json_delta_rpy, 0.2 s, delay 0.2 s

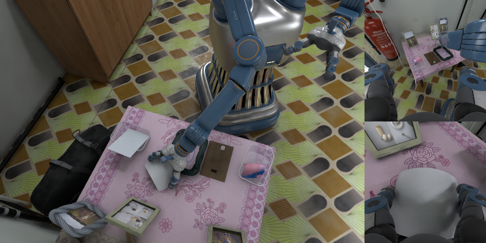R 573 -518 21, 26 -67 -69, -91 -40 4, 111, tips 0 -65 117, 16 64 119, -13 74 115. L 420 7 328, 52 -73 -44, -81 -59 2, 115, tips 0 72 116, 15 -71 117, -15 -71 117. Camera 872 -447 909, -49 4 -87, 18 98 -6

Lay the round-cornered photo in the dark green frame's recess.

{"right": {"position": {"x": 0.3, "y": 0.5, "z": 17.1}, "rotation": {"roll": 0.5, "pitch": -0.3, "yaw": 1.4}, "grip": 1.00, "thumb": {"thumb_x": 0.0, "thumb_y": -13.4, "thumb_z": -7.3}, "index": {"index_x": 0.0, "index_y": 12.7, "index_z": -7.3}, "middle": {"middle_x": 0.0, "middle_y": 7.2, "middle_z": -4.9}}}
